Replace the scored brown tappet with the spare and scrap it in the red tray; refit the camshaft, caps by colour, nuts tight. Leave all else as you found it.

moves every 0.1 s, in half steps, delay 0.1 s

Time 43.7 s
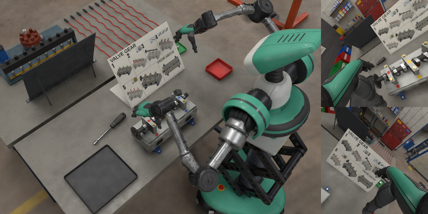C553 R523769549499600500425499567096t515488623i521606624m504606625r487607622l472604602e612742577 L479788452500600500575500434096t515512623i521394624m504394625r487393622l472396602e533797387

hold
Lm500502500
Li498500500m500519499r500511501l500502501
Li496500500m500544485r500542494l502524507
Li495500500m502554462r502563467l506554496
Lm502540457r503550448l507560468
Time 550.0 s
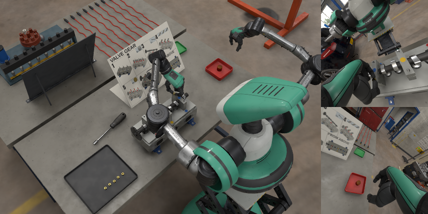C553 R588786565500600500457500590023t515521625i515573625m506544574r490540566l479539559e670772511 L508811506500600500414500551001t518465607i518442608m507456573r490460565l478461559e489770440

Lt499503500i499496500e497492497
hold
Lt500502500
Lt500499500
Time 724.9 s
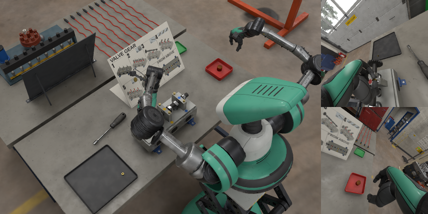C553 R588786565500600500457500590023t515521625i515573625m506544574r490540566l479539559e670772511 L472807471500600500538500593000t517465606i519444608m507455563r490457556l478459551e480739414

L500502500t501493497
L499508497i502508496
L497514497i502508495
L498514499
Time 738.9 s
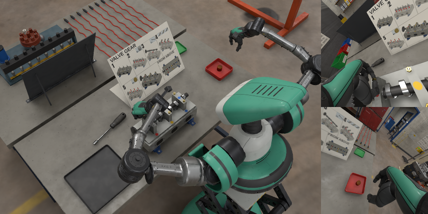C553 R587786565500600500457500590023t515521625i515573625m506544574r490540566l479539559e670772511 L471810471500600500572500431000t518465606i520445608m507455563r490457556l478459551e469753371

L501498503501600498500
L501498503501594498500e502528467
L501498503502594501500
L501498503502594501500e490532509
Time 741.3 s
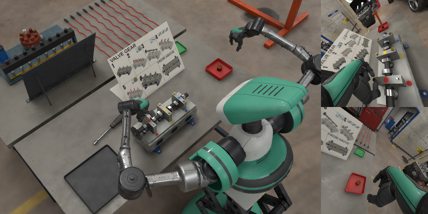C553 R588786565500600500457500590023t515521625i515573625m506544574r490540566l479539559e670772511 L471811472500600499483499402007t517469607i518437608m507457573r490459563l478460557e467766365

L501498498499404502500e507484488
L501500498499404502500r500500502
L501498498499402502500r500501501l500500501
L501498498499396502500r500501501
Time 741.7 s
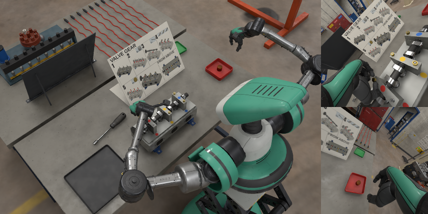C553 R588786565500600500457500590023t515521625i515573625m506544574r490540566l479539559e670772511 L471810471501600500551499414007t517469607i518437608m507457574r490459565l479461559e467762366

L501498498499390504500e494452579
L503498499499386504500
L503498499499384504500
L503500499497386503500e511466613
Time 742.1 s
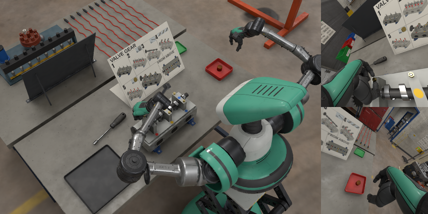C553 R588786565500600500457500590023t515521625i515573625m506544574r490540566l479539559e670772511 L471810471501600501598499479007t517469607i518437608m507457574r490460566l479461559e467754384

L503500499497386503500t500498500i500502500e523460609
L503498499497386503500t500495500i501505500e539446602
L503498499497386503500e547446592
L504496501497386501500i501505500e545460579
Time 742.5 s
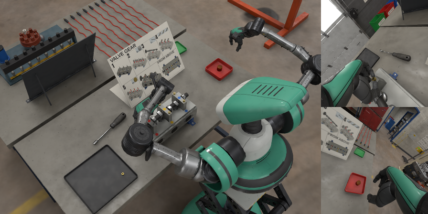C553 R588786565500600500457500590023t515521625i515573625m506544574r490540566l479539559e670772511 L472811471500600501581499559002t517466607i518441608m507457574r490460566l479461559e474744405

L502496501497390501500t500503500i500505500e537478565
L500498500497424501500t500502499i500501499
L502498501500468500500t501498498i501503498m500500499r500500499l500500499
Lt501494497i501506496m500500497r500500497l500500497
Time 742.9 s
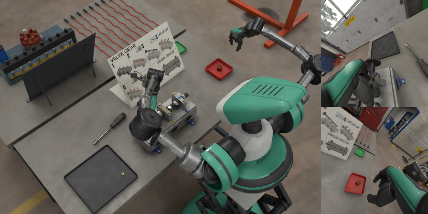C553 R587787566500600500457500590023t515521625i515573625m506544574r490540566l479539559e670772511 L472811471500600500538500592002t517467606i518442608m507457574r490460566l479461559e479742414

Lt501496498i501505497l501500497e505494504
L500498500t500496498i501506497m500500497r500500497
Lt500496498m500500497r500500497l501499498
L500498500499504502500t500495498i501507497m500500497l500500498
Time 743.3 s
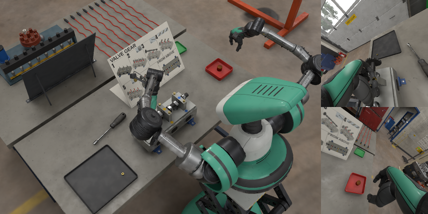C553 R588786565500600500457500590023t515521625i515573625m506544574r490540566l479539559e670772511 L473811471500600500538500593000t518465605i519443608m507457570r491460562l479460556e479741414

L498498499499538502500m500500497r500500497l500500498
L498498499500582500500t500494498i501507496m500500497r500500497l500500498
L498498499501606498500t500493497i501508496m500500497l500499498e489480443
L496498499500612500500m500500497r499499498l500499498
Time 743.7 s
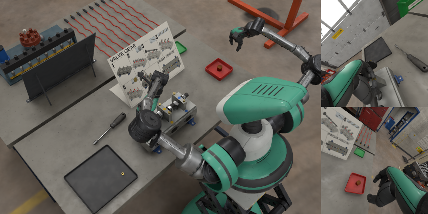C553 R588786565500600500457500590023t515521625i515573625m506544574r490540566l479539559e670772511 L472811471500600500578500563000t518464605i519444608m507457566r491460559l479460553e477739407

L496498499500614500500m500499498l500499498
L497498501500612500500r500499499
L497498501501612498500
L497498501501612498500m500499499r500499499l500499499
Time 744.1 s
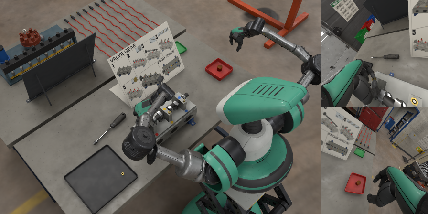C553 R588786565500600500457500590023t515521625i515573625m506544574r490540566l479539559e670772511 L471810471500600499599499484000t517464606i519444608m507456564r490459557l478459551e472742387

L499498502503612499500
L499498502503612499500e485580403
L499498502502608501500r499498499
L499498502502602501500
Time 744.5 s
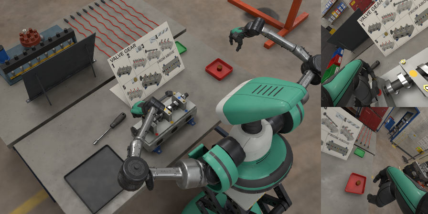C553 R587786565500600500457500590023t515521625i515573625m506544574r490540566l479539559e670772511 L471810471500600499556499417000t517464606i519444608m507455563r490458556l478458551e468757367

L501498503503596499500
L501498503501594498500
L501498503500592500500
L501498503502596501500e485526529
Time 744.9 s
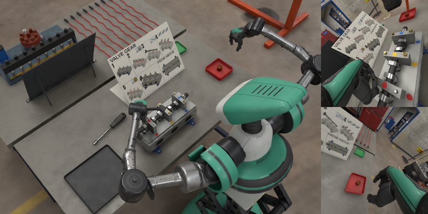C553 R588786565500600500457500590023t515521625i515573625m506544574r490540566l479539559e670772511 L471811471500600499497499400000t517464606i519444608m507455563r489457556l478458551e468762363

L501498503501600498500
L501498503501606498500
L504498501500612500500
L504498501500614500500e491498597
